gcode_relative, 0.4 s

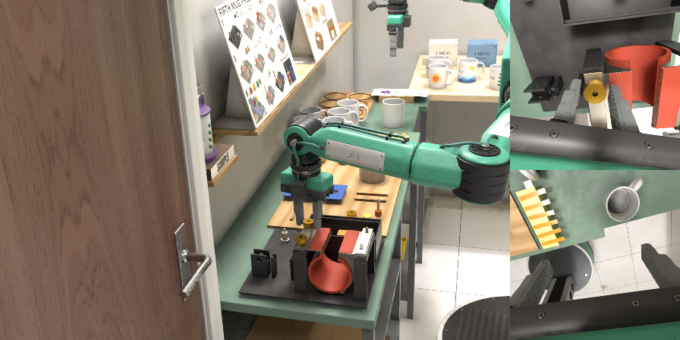R 517 -397 307, 0 0 -100, 0 -100 0, 110. L 513 597 145, 0 -1 -100, -98 20 0, 34. Base. Camera 69 1851 849, 38 -84 -39, -92 -38 -7

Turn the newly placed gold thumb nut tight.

T2 G91 G1 X-0.6 Y0.3 Z0.3 A0.5 B0.0 C47.8 S34.1
